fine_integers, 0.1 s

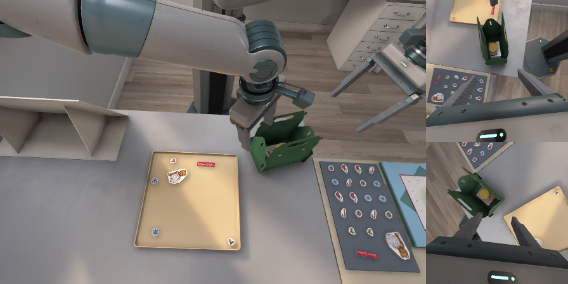R 527 -194 199, 4 23 -97, 39 -90 -20, 85. L 571 79 214, -6 -37 -93, -99 17 0, 119. Base. Camera 726 -437 644, -43 24 -87, 42 91 4
52729,-19423,19884,-28631,-5680,-1260,8524,57138,7911,21367,18212,-21647,3523,11948,0,0,0

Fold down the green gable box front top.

52220,-20825,16642,-25818,-10570,-3036,9624,56104,2158,21356,19274,-22898,1758,12248,3,-9,2
